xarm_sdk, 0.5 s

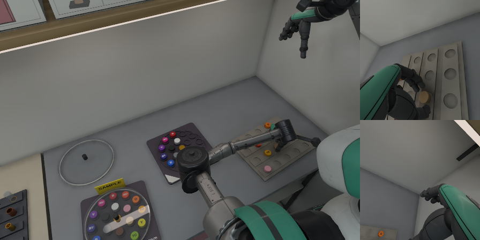R 570 -133 423, 0 0 -100, 100 0 0, 96, tips 15 -12 123, 21 106 124, 4 106 125, -13 107 122, -28 104 102. L 450 -134 38, 0 1 -100, -77 64 0, 34, tips 14 -23 124, 24 -71 125, 6 -72 125, -9 -40 65, -21 -39 59. Base. Camera -14 377 821, 66 -14 -73, -24 -97 -3
right.set_servo_cartesian([569.8, -132.8, 423.5, -179.9, 0.0, 90.0])
right.set_gripper_position(850)
right.move_thumb(14.9, -12.0, 123.1)
right.move_index(21.1, 105.6, 124.2)
right.move_middle(3.9, 106.3, 125.3)
right.move_ring(-12.5, 106.7, 121.6)
right.move_little(-28.1, 104.4, 102.2)
left.set_servo_cartesian([449.8, -133.7, 38.4, 179.8, 0.5, -129.6])
left.set_gripper_position(300)
left.move_thumb(14.5, -22.6, 124.3)
left.move_index(23.7, -71.1, 125.0)
left.move_middle(6.3, -71.7, 125.4)
left.move_ring(-9.5, -40.5, 65.5)
left.move_little(-20.9, -39.0, 59.4)
base.move(0.0, 0.0, 0.0)

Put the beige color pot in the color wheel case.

right.set_servo_cartesian([569.9, -132.6, 423.7, -180.0, 0.0, 90.0])
left.set_servo_cartesian([450.5, -134.6, 27.8, 179.8, 0.5, -129.6])
left.set_gripper_position(186)
left.move_thumb(15.0, -28.9, 124.3)
left.move_index(23.8, -64.8, 125.1)
left.move_middle(6.3, -64.2, 125.4)
left.move_little(-21.6, -39.1, 58.9)
